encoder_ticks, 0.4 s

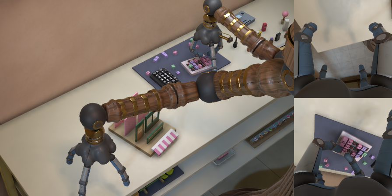R joints 79 9 -53 97 8 -103 -60, 505 -507 57, -1 0 -100, 82 58 0, 18, tips 0 -19 163, 146 0 158, 0 19 163, -146 0 158. L joints -42 45 87 98 -45 -98 39, 630 358 157, 0 0 -100, 0 -100 0, 195, tips 0 110 179, 110 0 179, 0 -110 179, -110 0 179. Torso joints 531. Base. Camera 151 1156 1469, 25 -65 -72, -92 -39 3
2945,2155,1448,3152,2135,878,1366,18,0,-19,163,146,0,158,0,19,163,-146,0,158,1566,2561,3035,3161,1531,937,2493,195,0,110,179,110,0,179,0,-110,179,-110,0,179,531,0,0,2048

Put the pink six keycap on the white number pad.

2825,2265,1550,3011,2199,930,1842,18,0,-19,163,145,0,158,0,19,163,-146,0,158,1566,2560,3036,3160,1531,937,2493,195,0,110,179,110,0,179,0,-110,179,-110,0,179,531,0,0,2048
